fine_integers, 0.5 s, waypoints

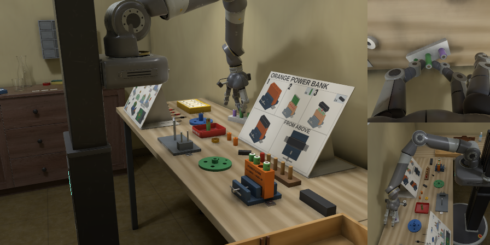R 642 315 871, 17 2 -99, 8 100 3, 12, tips 0 -19 175, 30 113 167, 0 16 178, -30 114 165. Camera -176 -1085 1259, 34 90 -27, 93 -36 -3
64238,31470,87076,1291,29678,398,1169,0,-1877,17549,3034,11268,16667,0,1622,17766,-3034,11439,16492

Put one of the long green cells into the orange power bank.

64244,31469,89746,1292,29676,400,0,0,-454,16958,3034,10068,17423,0,-677,16772,-3034,9894,17425
